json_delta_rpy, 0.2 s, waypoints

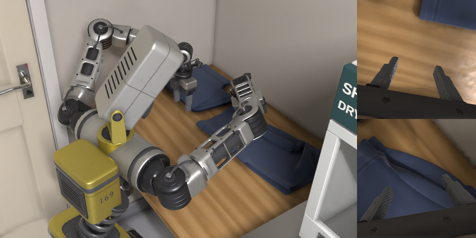R 656 -34 915, 52 6 -85, 64 -68 35, 88. L 450 143 971, 0 0 -100, -19 -98 0, 65. Base. Camera -517 -805 1900, 57 57 -60, 71 -70 1

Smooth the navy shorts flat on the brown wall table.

{"right": {"position": {"x": -4.9, "y": -12.3, "z": -2.8}, "rotation": {"roll": 3.2, "pitch": 2.6, "yaw": -8.0}, "grip": 0.90}, "left": {"position": {"x": 0.1, "y": 0.2, "z": 0.1}}, "base": {"forward": 0.2, "left": 0.0, "turn_left": 0.0}}
